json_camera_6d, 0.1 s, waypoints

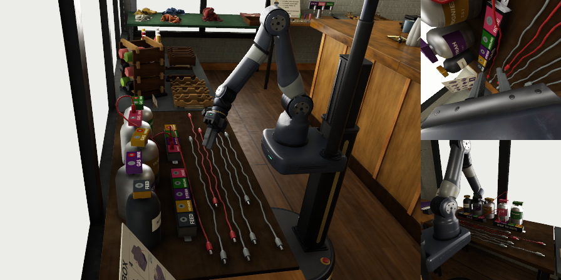R -11 18 1403, -34 92 -20, 44 34 83, 28. Base. Camera 891, 6 -87 -49
{"arm": {"position": [-0.011, 0.018, 1.403], "rotation": [-0.833, -0.193, 0.519, 0.440, 0.337, 0.832], "gripper": 0.028}, "base": [0.000, 0.000, 0.000]}

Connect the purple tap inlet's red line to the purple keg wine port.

{"arm": {"position": [-0.007, 0.117, 1.295], "rotation": [-0.640, 0.127, 0.757, 0.762, 0.228, 0.606], "gripper": 0.028}, "base": [0.000, 0.000, 0.001]}
